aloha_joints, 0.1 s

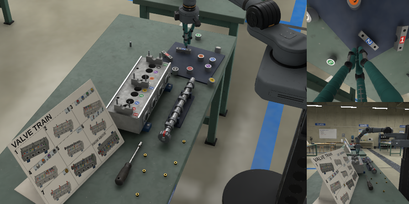R joints 31 8 78 54 -15 56 -53, 577 -384 43, 0 -1 -100, 0 100 -1, 8. Torso joints 865. Base. Camera 63 1485 1320, 26 -71 -66, -94 -35 1
[0.535, 0.136, 1.362, 0.938, -0.262, 0.974, -0.932, 0.06, 0.865, 0.000, 0.000, 0.000]

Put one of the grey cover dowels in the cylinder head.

[0.505, 0.153, 1.243, 1.062, -0.261, 0.968, -0.909, 0.00, 0.865, 0.000, 0.000, 0.000]
